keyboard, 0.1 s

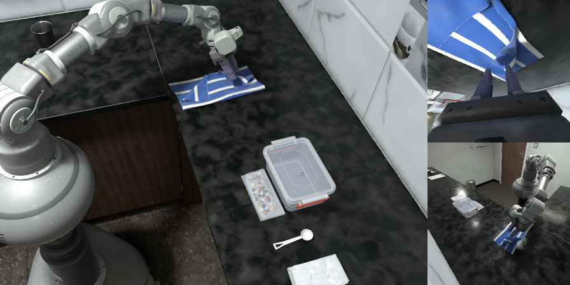R 81 1025 1161, 42 89 -17, 29 5 96, 30. Camera 1082, 1 77 64, 100 -1 0

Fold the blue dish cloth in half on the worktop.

> f8 w2 l1
